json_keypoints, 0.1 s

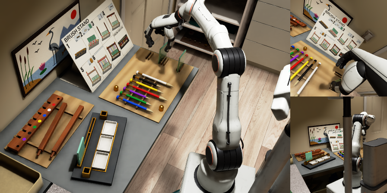R 444 -531 1065, 0 1 -100, 97 -22 0, 63, tips 21 25 176, 33 108 178, 9 109 178, -14 57 94, -30 55 84. Base. Camera 221 838 2159, 13 -67 -73, -96 -26 7
{"arm": {"points": [444.3, -532.2, 1185.0, 403.8, -521.4, 1065.2, 484.6, -540.0, 1064.9], "thumb": [21.0, 24.7, 176.3], "index": [33.3, 108.4, 177.9], "middle": [9.5, 109.3, 177.7], "ring": [-13.9, 56.7, 93.8], "little": [-30.0, 55.4, 84.3]}, "base": [0.0, 0.0, 0.000]}

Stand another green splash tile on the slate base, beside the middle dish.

{"arm": {"points": [434.1, -583.6, 1189.9, 394.4, -572.1, 1069.8, 474.7, -593.6, 1070.0], "thumb": [21.0, 24.5, 176.3], "index": [33.2, 108.3, 177.9], "middle": [9.4, 109.2, 177.7], "little": [-30.5, 55.3, 84.5]}, "base": [-0.1, 0.0, 0.000]}
